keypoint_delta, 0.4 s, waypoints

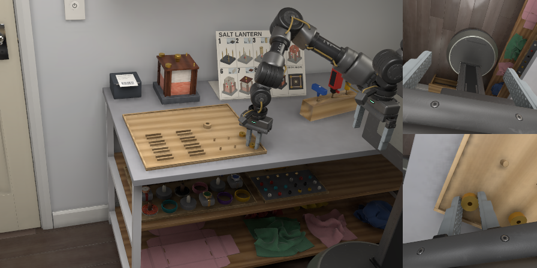R 268 959 1526, 0 100 0, -87 0 50, 25. L 528 674 1166, 0 100 0, -33 0 94, 110. Base. Camera 982, 4 52 85, 100 -8 0

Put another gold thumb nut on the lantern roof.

R500482500489500507509500495 L500500500
